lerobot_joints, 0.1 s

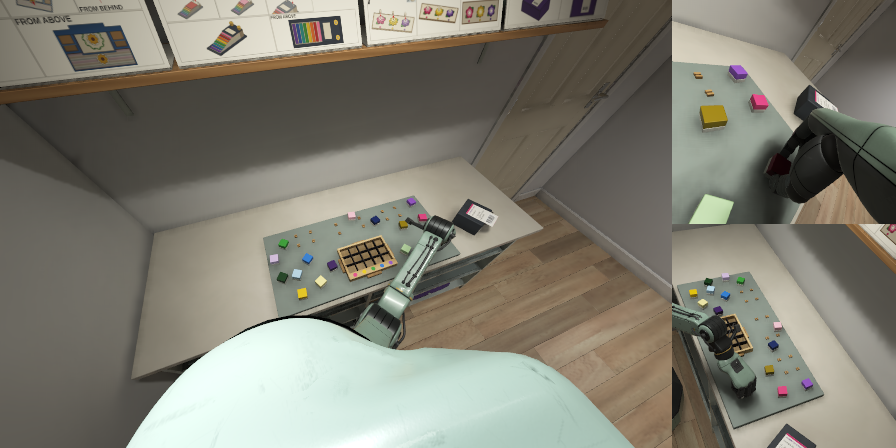R joints 65 25 82 -6 -70 9, 359 -608 49, -1 0 -100, 27 -96 0, 16, tips 20 31 149, 21 80 150, 8 52 89, -13 49 79. Torso joints 654. Base. Camera 96 -35 826, 54 -28 -79, -46 -89 0
{"j1.pos": 65.2, "j2.pos": 25.1, "j3.pos": 81.7, "j4.pos": -6.1, "j5.pos": -70.3, "j6.pos": 9.1, "grip.pos": 14, "thumb_x.pos": 19.6, "thumb_y.pos": 31.2, "thumb_z.pos": 148.7, "index_x.pos": 20.7, "index_y.pos": 79.7, "index_z.pos": 150.4, "middle_x.pos": 8.0, "middle_y.pos": 52.4, "middle_z.pos": 89.3, "ring_x.pos": -13.5, "ring_y.pos": 48.5, "ring_z.pos": 79.2, "t1.pos": 653.7, "forward.pos": 0.0, "left.pos": 0.0, "turn_left.pos": 0.0}

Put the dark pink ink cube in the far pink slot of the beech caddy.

{"j1.pos": 65.2, "j2.pos": 25.4, "j3.pos": 82.6, "j4.pos": -6.1, "j5.pos": -71.5, "j6.pos": 9.0, "grip.pos": 0, "thumb_x.pos": 19.6, "thumb_y.pos": 37.2, "thumb_z.pos": 146.7, "index_x.pos": 20.7, "index_y.pos": 73.7, "index_z.pos": 148.4, "middle_x.pos": 8.1, "middle_y.pos": 52.4, "middle_z.pos": 87.3, "ring_x.pos": -13.5, "ring_y.pos": 48.5, "ring_z.pos": 77.2, "t1.pos": 653.7, "forward.pos": -0.1, "left.pos": 0.0, "turn_left.pos": 0.0}
